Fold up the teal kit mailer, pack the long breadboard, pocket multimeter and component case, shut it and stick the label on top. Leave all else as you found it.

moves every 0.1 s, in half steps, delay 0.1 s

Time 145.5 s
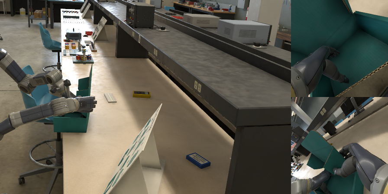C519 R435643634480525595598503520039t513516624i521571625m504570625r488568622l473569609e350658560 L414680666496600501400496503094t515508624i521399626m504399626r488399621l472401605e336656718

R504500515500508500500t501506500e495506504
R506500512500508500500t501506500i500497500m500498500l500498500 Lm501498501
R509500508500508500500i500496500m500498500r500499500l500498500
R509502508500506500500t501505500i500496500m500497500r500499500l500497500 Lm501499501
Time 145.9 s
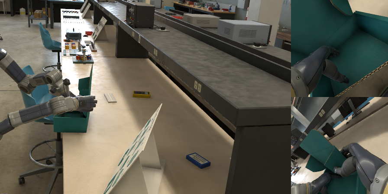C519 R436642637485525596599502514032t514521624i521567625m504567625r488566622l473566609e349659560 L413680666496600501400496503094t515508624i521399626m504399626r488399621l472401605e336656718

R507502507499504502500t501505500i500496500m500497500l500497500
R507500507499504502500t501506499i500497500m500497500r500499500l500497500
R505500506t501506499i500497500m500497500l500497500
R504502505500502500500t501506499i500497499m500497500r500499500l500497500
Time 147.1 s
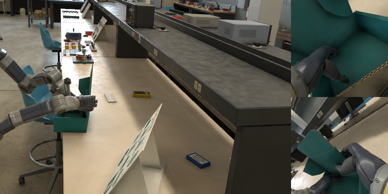C519 R438643638490526596599503510011t514532623i521557624m504558624r488562622l473558609e349659561 L414680666496600501400496503094t515508624i521399626m504399625r488399621l472401605e336656718

Rt501510498i499492498m501495499l500497500
Rt500510497i499493498m501495499
Rt500512496i500491497m501495498l500497500
Rt501514496i500491497m500494498r500499500
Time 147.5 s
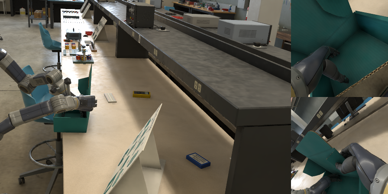C519 R438643638490526596599503510005t514535623i520554624m505554624r488561621l473555609e349659561 L414680666496600501400496503094t515508624i521399626m504399625r488399621l472401605e336656718

Rt501511497i500493498m500495499
R500500500499500497500t500504499i499498499m500499500r500500501l500501500
R500498500500500493500t500499500i499501500m500501500r500502500l500502500
R501494498501500488500t500498500i499503500m500503500r500503500l500503500
R502492497500500486500t500497500i500504500m500504500r500504500l500504500
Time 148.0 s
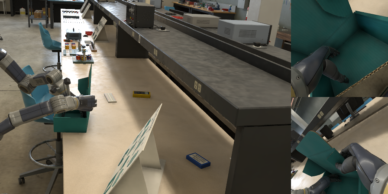C519 R438642638490526596600500510006t514534623i520555625m504554625r488561621l473554609e349659561 L414680666496600501400496503094t515508624i521399626m504399625r488399621l472401605e336656718

R502490497499500480500t500497500i500504500m500505500r500505500l500505500
R504488498499500477500t501488500i501516500m500514500r500511500l500518500
R503488499500500476500t502477500i500523500m500519500r500515501l499521501
R501488498499500473500t503471499i501526500m500523501r500520500l500520501
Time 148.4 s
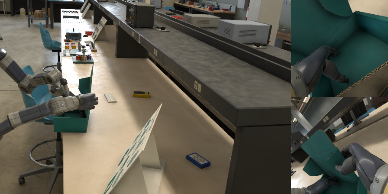C519 R439640637494527596599486510020t513526624i520562625m504561625r488568621l473562610e348661564 L414680666496600501400496503094t515508624i521399626m504399625r488399621l472401605e336656718

R501488498499500473500t503475498i500515500m500517500r500513500l501514500
R503486499499500473500t502483497l501507499
R502486501498498474500l500506499 Lm501500502
R501488503500498476500t501498499
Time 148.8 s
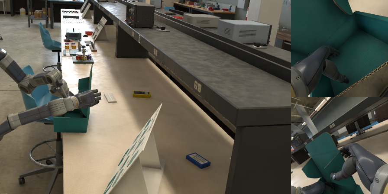C519 R439637637500528596593466510075t516495622i521586625m504585625r488586621l473584610e346663567 L414680666496600501400496503094t515508624i521399626m504399625r488399621l472401605e336656718

R499486502501500474500t500503501e498504511
R499482502499500473500t501507501
R500480500499500470500t502509501
R501480503498500467500t503509501
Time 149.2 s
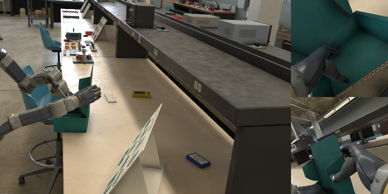C519 R439634637505529596585448511076t517495622i521586625m504586625r488586621l473588609e346664569 L414680666496600501400496503094t515508624i521399626m504399625r488399621l472401605e336656718

R501482503498500467500t501508501
R501482503500500468500t499507501
R502482501499500473500t498505500
R502484501499500477500t497508501i500496500m500499500r500494500l500494500
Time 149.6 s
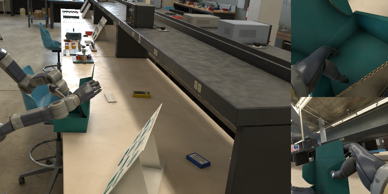C519 R439629637512527595569429512067t519504623i521586625m504586625r488586621l473588609e347666573 L414680666496600501400496503094t515508624i521399626m504399625r488399621l472401605e336656718

R501490503500500483500t497509501i500495500m500498500 Lm500500502
R501494503501500488500t497509501i500494500m500497500r500494500l500494499
Rt498508500m500496500r500496500l500496499
Ri501497500r500496500
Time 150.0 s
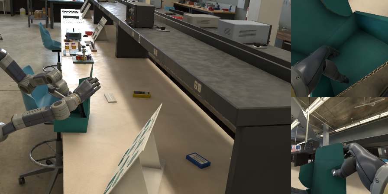C519 R439627637515526595559420512058t517509624i520581625m504584625r488580621l473582609e348666574 L414680666496600501400496503094t515508624i521399626m504399625r488399621l472401605e336656718

Rt499504500l500497500
Rm500498500r500497500
Rt499502500
R501500503499500497500t499505500i500498500
R499500504498498492500t499507500m500499500
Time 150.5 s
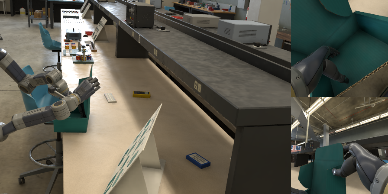C519 R439627637515525596559420512053t516512625i521579625m504580625r488575621l473578609e348666574 L414680666496600501400496503094t515508624i521399626m504399625r488399621l472401605e336656718

R497498505497496483500t499508499i500496500m500497500r500498500l500498500
R497498505495494475500t499508499l500497500
R495498507493492468500t499507499i500496500m500497500r500497500l500496500
R494500508492490465500t498507499i500496500m500497500r500497500l499497500
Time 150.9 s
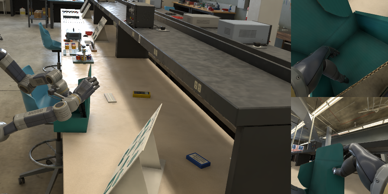C519 R439626637516525596549414514046t517515624i521576625m504578625r488574621l473576609e350665575 L414680666496600501400496503094t515508624i521399626m504399625r488399621l472401605e336656718

R493500507495490465500t498509499i500496500m500497500r500497500l499497500e522490496
R492500509495492465500t497510499i501495500m500497500e521490495
R492502509492492465500t496512498i501495499m500497499r500498500l500498500 Lm501500502
R490502510492492465500t496513498i501494499m500497499 Lm502502502
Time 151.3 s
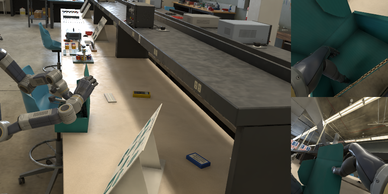C519 R437626637515524596526405520042t520517624i520572625m504574625r488570621l472572609e354664574 L414681666496600501400496503095t515508624i521399626m503396625r488399621l472401605e336656718

R490504510492492465500t495514498i501494499m500496499 Lm502504502
R489506509492492465500t494514498i501494500 Lm503505502
R490506510492492465500t494515497i501494499m500497500 Lm503506502
R492508512492494465500t494515497i501493499m500497500r500496500l500496500 Lm503507503
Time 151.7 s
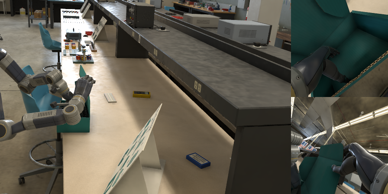C519 R435627636515524596502403524032t523522624i520569624m504570624r488569621l472571609e359662574 L414681666496600501400496503096t515508624i521399626m503395624r488399621l472401605e336656718

R492508512492494465500t493516497i501491499m500496500 Lm503508503
R494510513492492465500t492515496i501490498r500496500l500496500
R495510511494492467500t492515496i501488498m500496500r500497500l500497500 Lm503509503
R496512512493492468500t491514495i501487497m500497499r500497500l500497500 Lm503510503
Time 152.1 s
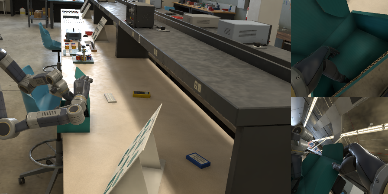C519 R434628636515525596478406528023t526530623i520569625m505566624r488565621l472568609e363659574 L414681666496600501400496503096t515508624i521399626m503395624r488399621l472401605e336656718

R496514512493494468500t491512496i501486497e522484493 Lm503511503
R496516512492494470500t490503500i501490498m499500500r500502500l500502500 Lm503512503
R496516512492492470500t490495503m500500501r500504500 Lm503513503
R496516512490490469500t490491504i502492499m500501501r500498500l500498500 Lm503514503
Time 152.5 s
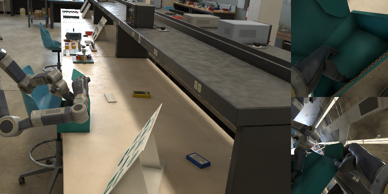C519 R432628636516524596457414528009t526543619i519569625m504563623r488563621l472565609e367656573 L414681666496600501400496503096t515508624i521399626m504395624r488399621l472401605e336656718

R495516514489490466500t490489504i502493500m500501501
R492518512491490464500t491488504i502495500m500502501l500496500 Lm503515503
R488518511491490464500t491487504i502497500 Lm503516503
R488516511489490463500
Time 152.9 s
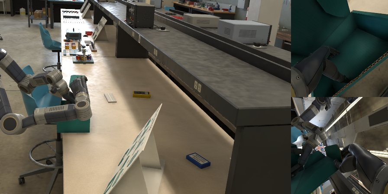C519 R431629636516524596437428528010t523541621i519567626m504564625r488561621l472563609e371653573 L414681666496600501400496502096t515508624i521399626m504395624r488399621l472401605e336656718

R487516508489488466500t495487503i502497499m500501500 Lm502517503
R490514508490490472500t497488502 Lm502517503
R492512504493494478500 Lm502518503
R495510504t499490502i501498500
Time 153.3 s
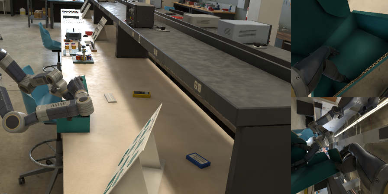C519 R428630637516525596420447527016t516535622i520567625m504566625r488561621l473563609e373651572 L414681666496600501400496503095t515508624i521399626m505396625r488399621l472401605e336656718

Re502494494 Lm502518503
Lm501518503
Lm501519503
hold
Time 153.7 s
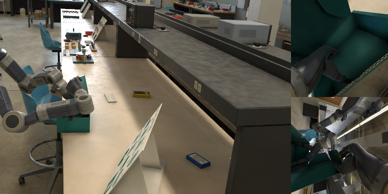C519 R427631637516525596417451526020t516531623i520567625m504566625r488561621l473563609e373650571 L414681666496600501400496503095t515508624i521399626m505397625r488399621l472401605e336656718

R501504503500502507500t499492501i501502500m500504500r500505501l500505501
R499504504501504516500t499486501i501509500m500510500r500512501l500513501 Lm501519502
R497504505503506524500t499484501i500513500m500513500r500516500l500516500 Lm501520502
R495504504504508529500t499486500i500511499m500510500l500513500
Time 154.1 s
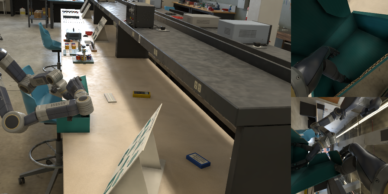C519 R427631637516525596420446527029t516526624i521570626m504570625r488566622l472568610e372651572 L414680666496600501400496503095t515508624i521399626m504397626r488399621l472401605e336656718

R495502504506510533500t498489500i500507499r500509499l500509499 Lm502519501
R495502504507510536500t498491500i501504500m500502500 Lm502519501
R495502504505508535500 Lm502520501
R496502502505508535500
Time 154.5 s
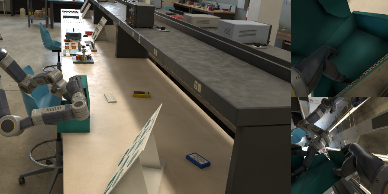C519 R426631637516525596437428529053t516513624i520583625m504580625r488580621l473582609e366656573 L415681666496600501400496503094t515508624i521399626m504398625r488399621l472401605e336656718

R495502494504510537500i501498500e467520499
R494502484504510537500t500506500m500499500r500496500l500495500e465520495
R497504466505510535500t501516499i500492500m500497500e465518495
R498504453508510535500t502526496i499487499m500494499
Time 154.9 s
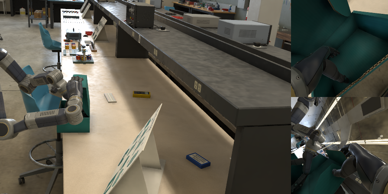C519 R426631636515526595461413530057t515510624i521585625m504580625r488580621l473582609e359661573 L415681666496600501400496503094t515508624i521399626m505399625r488399621l472401605e337656718

R500504447508510535500t502524495i499486499m500494499l500499500 Lm500518502
R500504447505510535500t499489501i500499500m500503500r500504500l500504500
R501504450505510535500
R500504454505508535500
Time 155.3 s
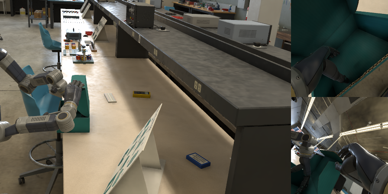C519 R426632625516526595488405527029t517533621i520577625m504575624r488577621l473579609e352664573 L414681666496600501400496503093t515508624i521399626m504400625r488399621l472401605e337656718

R499500458505508535500 Lm501517502
R501500460506510533500t500498500
R501500460506510533500e475504495
R500500461506508533500e477502491
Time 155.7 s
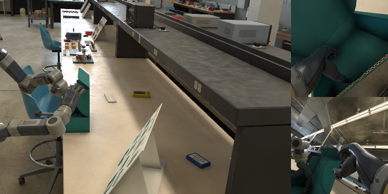C519 R426633615515525595516404523052t515513624i521580625m504580625r488581621l473582609e346666573 L414681666496600501400496503093t515508624i521399626m504400625r488399621l472401605e337656718

R499500470503506527500 Lm501516503
R501500481502506518500
R501500491502504508500
R499500497 Lm501516502
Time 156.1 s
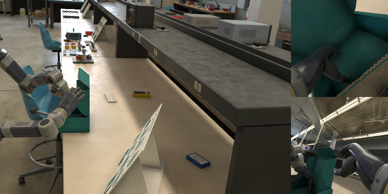C519 R426633608515526595536409519052t515513624i521580625m504580625r488581621l473582609e342667572 L414680666496600501400496503093t515508624i521399626m504400625r488399621l472401605e337656718

Lm501515502
R499498502500500500500
hold
L485524497498500513500
L491506484498494506500m501514502
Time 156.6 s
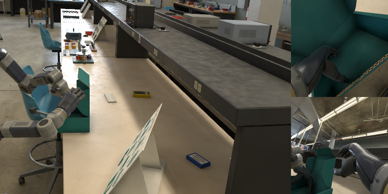C519 R427633607516525595538409518052t515513624i521580625m504580625r488581621l473582609e341667572 L414680666496600501400496503093t515508624i521399626m504400626r488399621l472401605e337656718

L500488468499486497500m501514502
L512482455499482487500m501509501
L521484449500480478500m500494499
L521494449503482475500m499487498
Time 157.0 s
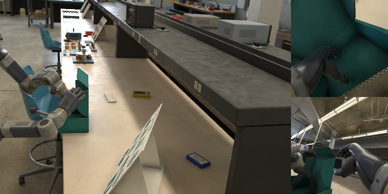C519 R427633607516525595538409518052t515513624i521580625m504580625r488581621l473582609e341667572 L417678659504600500400504492087t515508624i521399626m505413628r488399621l472401605e339655714

L525500454501484477500m499488498
L543500476500486486500m499492499e528478473
L560498500501486496500m500496499
L562498516500490500500
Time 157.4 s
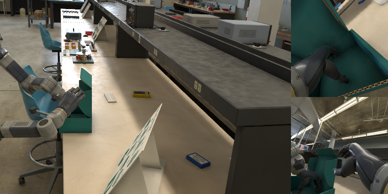C519 R427633607516525595538409518052t515513624i521580625m504580625r488581621l473582609e341667572 L426678651517598504404517480093t515508624i521399626m504400626r488399621l472401605e344653706

L548500518498494499500
L525498513
L501494506499500502500
L477470506498504513500
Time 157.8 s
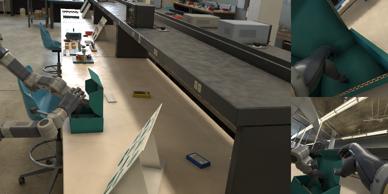C519 R427633607516525595538409518052t515513624i521580625m504580625r488581621l473582609e341667572 L435678654516599504404517476094t515508624i521399626m504399625r488399621l472401605e348648704

L456442511496510524500
L455424520495514525500
L455420527497518522500e516474526
L434434525498518511500e499494533
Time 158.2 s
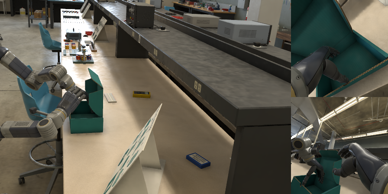C519 R427633607516525595538409518052t515513624i521580625m504580625r488581621l473582609e341667572 L426665657501600500401501484093t515507624i521399626m504399625r488399621l472401605e350645706

L410454521499518497500e474524538
L405472532502520487500
L414480543501524481500
L429486546500524478500
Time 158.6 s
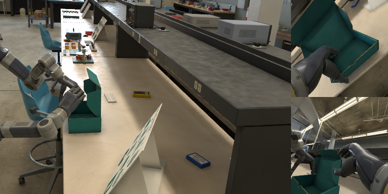C519 R427633607516525595538409518052t515513624i521580625m504580625r488581621l473582609e341667572 L409656663506600500400506499094t515507624i521399626m504399625r488399621l472401605e345649715

L446490540499520480500
L469494525501512488500
L487498508499504497500
hold
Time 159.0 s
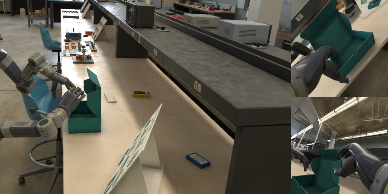C519 R427633608516525595538409518052t515513624i521580625m504580625r488581621l473582609e341667572 L400654669518598498402518511094t515507624i521399626m504399625r488399621l472401605e331658722

hold
hold
hold
hold
L494496501
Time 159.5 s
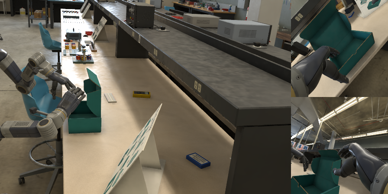C519 R427633607516525595538409518052t515513624i521580625m504580625r488581621l473582609e341667572 L400654669517598498402517511094t515507624i521399626m504399625r488399621l472401605e331658722

hold
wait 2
Lm500502500
Lt500501500i498498500m500520498r500510501l500502501
Lt500503499i496497499m500541484r500535494l501518505
